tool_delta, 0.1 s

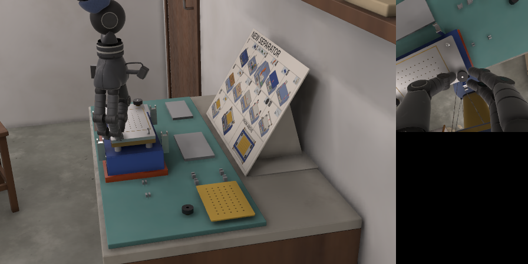R -205 515 1188, -1 100 0, -24 -1 -97, 24, tips 0 -24 177, 15 23 178, -15 23 178. Base. Camera 650, -1 41 91, 100 2 0

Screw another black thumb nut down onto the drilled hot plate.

R499500500500500451500t500500500i500500500m500500500 B500500500
